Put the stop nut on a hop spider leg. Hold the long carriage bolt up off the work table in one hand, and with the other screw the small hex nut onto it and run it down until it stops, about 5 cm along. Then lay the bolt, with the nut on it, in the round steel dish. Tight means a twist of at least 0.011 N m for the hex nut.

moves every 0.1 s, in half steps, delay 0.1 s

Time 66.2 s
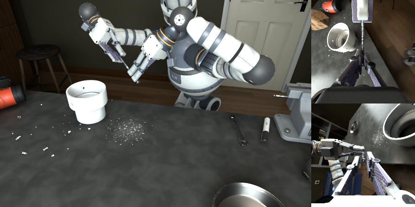C532 R462572439557550434436577503010e431581533 L478582422438578507555536575005e571570403

R499500498566558425500
R499500498572564416500
R500500500572564416500e499484509
R500500500572564416500
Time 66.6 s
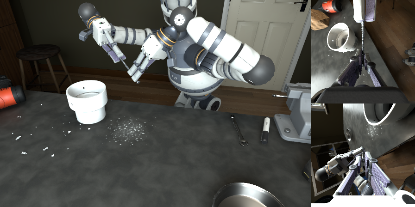C532 R462572439557550435486584552010e431578534 L478582422438578507555537575005e571570403

R500500500572564416500
R500500500572564416500
R500502500574562416500
R500502500572562416500e503478508
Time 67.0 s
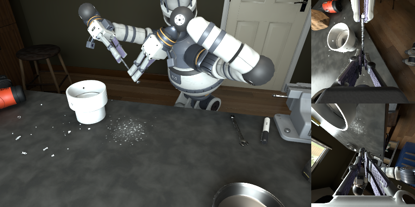C532 R462572439557549434561528574010e431573538 L478582422438578507555537575005e570570403

R500500500572562418500
R500500500572562418500
R500502500574564416500
R500502500574564416500e506476511
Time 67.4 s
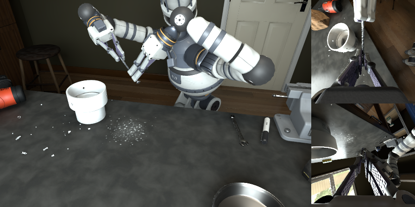C532 R462572439557549435581453536009e432568540 L478582422438578507555536575005e571570403

R501500502572564416500
R501500502572564418500
R502500499572562418500
R502500499574564416500e513470506
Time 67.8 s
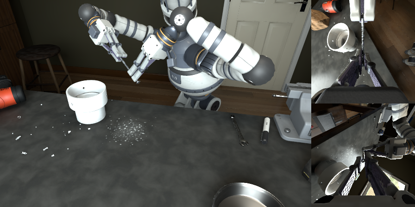C532 R462572439557549434549415478009e433564542 L478582422438578507555537575005e571570403

R502500499572564416500
R501500502572564416500
R500500500574564416500
R502500499574564416500e518470502
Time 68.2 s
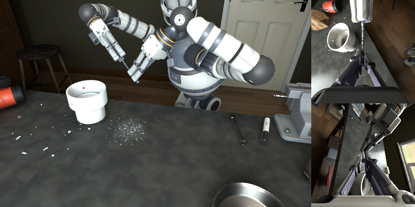C532 R462572439557549434470438428009e437556543 L478582422438578507555536575005e571570403

R502498499572564418500
R500498500572562418500
R500500500572562416500
R502500499572564416511
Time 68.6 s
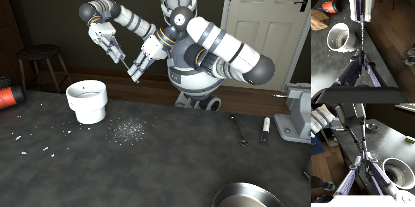C532 R462572439557549434422508438009e441550543 L478582422438578507555536575005e571570403

R500500500574564418500e525472497
R500498500570560423500
R499500498545538449500
hold
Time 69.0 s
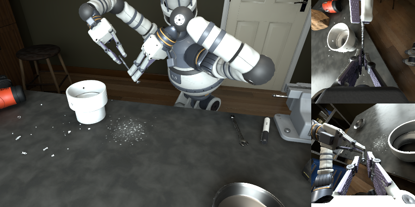C532 R462572439557550434424563483021e444546543 L478582422438578507555537575005e571570403

R500500500503504497500
hold
hold
hold
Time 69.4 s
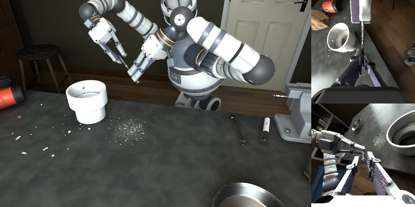C532 R462572439556550434427567488021e445545543 L478582422438578507555537575005e571570403

hold
R500500500471474532500
R502502499443450566500
R500502500430438581500
R500500500428436584500e474532503
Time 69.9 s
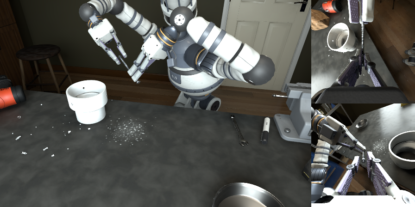C532 R462572439556550434418529451021e442548543 L478582422438578507555537575005e571570403

R501500502428436584500
R498502501428436584500
R498500501428438584500
R500500500428436584500
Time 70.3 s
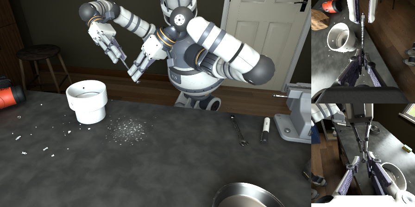C532 R462572439556550434453454425021e438554543 L478582422438578507555537575005e571570403

R500500500428436582500e479536495
R497502499428436582500
R497502499428436584500
R500500500428438584500
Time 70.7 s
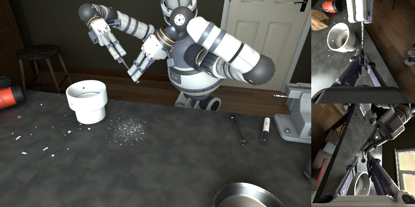C532 R462572439557550434522414454021e434560542 L478582422438578507555537575005e571570403

R502500499428436584500e486536492
R500500500428436584500
R499500498428438584500
R499500498428438582500
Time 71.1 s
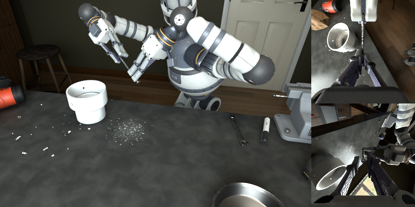C532 R462572439556550434576437517021e432566540 L478582422438578507555536575005e571570403

R499500498428436584500
R499498498428436584500e495532485
R500498500426436584500
R502500499428436584500
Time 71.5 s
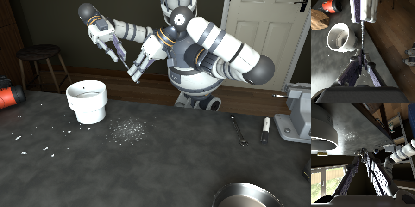C532 R462572439557550434573506568021e431572538 L478582422438578507555536575005e570570403

R502500499426436584500
R502500499428436584500
R501500502428436584500e499526485
R500498500428438584500
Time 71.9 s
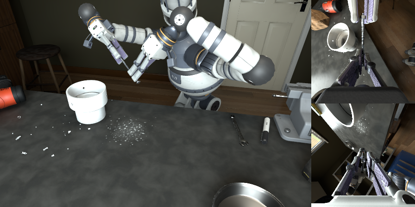C532 R462572439557550435516571568021e431576535 L478582422438578507555537575005e570570403

R502500499426436584500
R502500499428436584480
R501500502426436584500e501520485
R500500500435444573500
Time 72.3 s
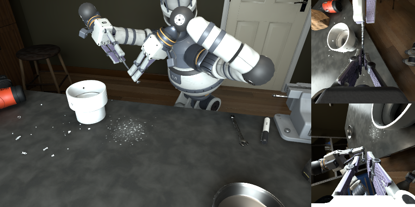C532 R462572439557550434447583518021e431580533 L478582422438578507555537575005e570570403

R502502499483486519500
R500502500536530459500
R500500500566556425500e500484511
R499500498572564416500
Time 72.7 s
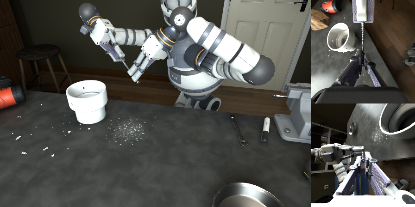C532 R462572439557550435460586531008e431580534 L478582422438578507555536575005e571570403

R499500498572564416500e499486509
R500500500572564416500
R498500501572562416500
R498500501574564416500
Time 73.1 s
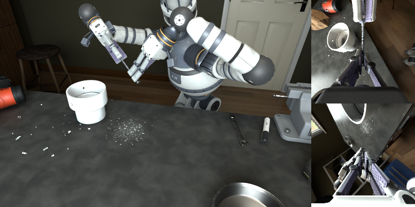C532 R462572439557549434531561573008e430576536 L478582422438578507555536575005e571570403

R500500500574564416500e503476508
R500502500574564418500
R500502500574564416500
R500502500574564416500
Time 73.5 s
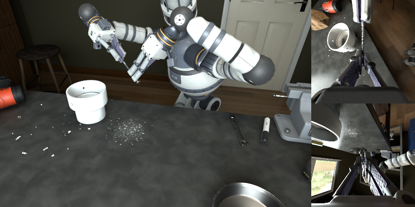C532 R462572439557550434576500565008e431572538 L478582422438578507555536575005e571570403

R500500500572564416500
R500500500572562418500e507476508
R501500502572562416500
R501500502574564416500
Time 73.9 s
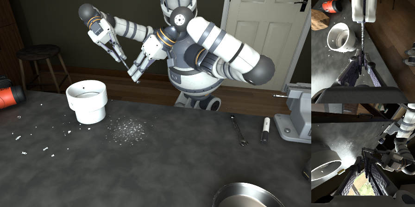C532 R462572439557549434568427503008e432566541 L478582422438578507555536575005e571570403

R501500502572564416500
R502500499572562418500
R502500499574562416500e514472503
R502500499574564418500
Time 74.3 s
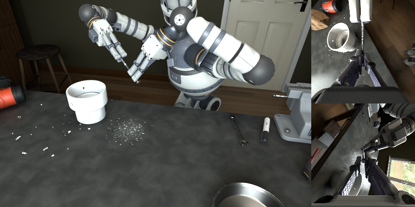C532 R462572439557550435507418444008e435559542 L478582422438578507555536575005e571570403

R503500501572564418500
R501498502572564416500
R500500500572564416500e518472502
R500500500574564416500
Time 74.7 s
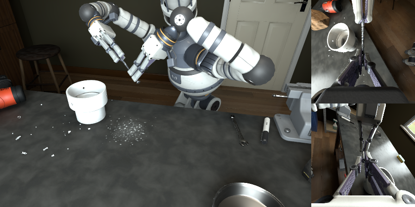C532 R462572439557549434440470426008e438553543 L478582422438578507555537575005e571570403

R502500499574564418500
R502498499574564416512
R500498500574564416500e524472496
R499500498567560422500
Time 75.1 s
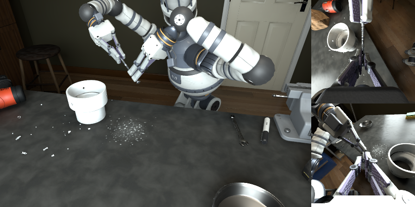C532 R462572439557549434419545463008e443547543 L478582422438578507555537575005e570570403

R499500498546538451500
R500500500518516480500
hold
hold
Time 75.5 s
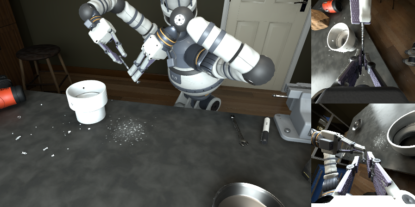C532 R462572439557549434427567488020e445545543 L478582422438578507555537575005e571570403

hold
hold
hold
R500500500474474533500
R500500500445450565500
